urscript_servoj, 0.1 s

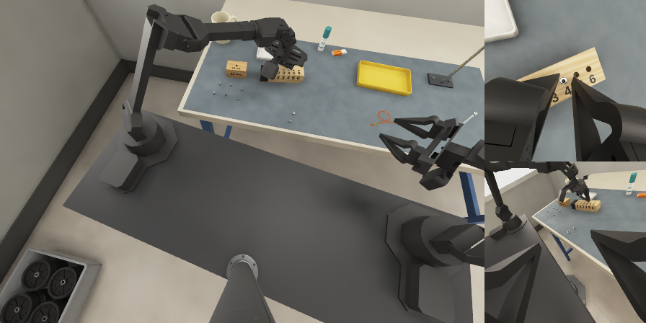R joints 47 -48 149 53 19 126, 219 -220 217, 41 83 -38, 88 -46 -6, 66. L joints 42 35 70 -7 50 -153, 516 83 57, 37 -22 -90, -32 -94 9, 17. Camera -152 21 630, 37 14 -92, 36 -93 0
servoj([0.8221, -0.8406, 2.6060, 0.9254, 0.3384, 2.1941]) # right
rq_move(0) # right
servoj([0.7340, 0.6175, 1.2141, -0.1154, 0.8785, -2.6623]) # left
rq_move(190) # left

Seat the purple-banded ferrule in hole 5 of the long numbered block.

servoj([0.7624, 0.5802, 1.2432, -0.1277, 0.8867, -2.6468]) # left
rq_move(171) # left
